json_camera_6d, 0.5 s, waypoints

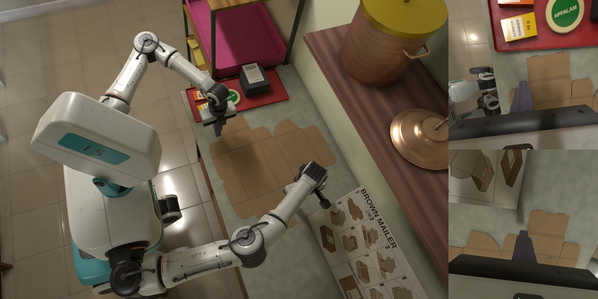R 258 190 1217, -3 46 89, -92 32 -20, 0. L -27 -68 1353, -2 46 89, 93 -32 19, 0. Base. Camera 1215, 2 -45 -89
{"right": {"position": [0.258, 0.190, 1.217], "rotation": [0.380, 0.829, -0.410, -0.924, 0.325, -0.200], "gripper": 0.000}, "left": {"position": [-0.027, -0.068, 1.353], "rotation": [-0.375, -0.828, 0.417, 0.927, -0.323, 0.192], "gripper": 0.000}, "base": [0.000, 0.000, 0.000]}

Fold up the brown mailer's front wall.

{"right": {"position": [0.262, 0.193, 1.227], "rotation": [0.376, 0.831, -0.409, -0.926, 0.326, -0.189], "gripper": 0.000}, "left": {"position": [-0.027, -0.067, 1.352], "rotation": [-0.370, -0.830, 0.417, 0.929, -0.320, 0.187], "gripper": 0.000}, "base": [0.000, 0.000, 0.000]}
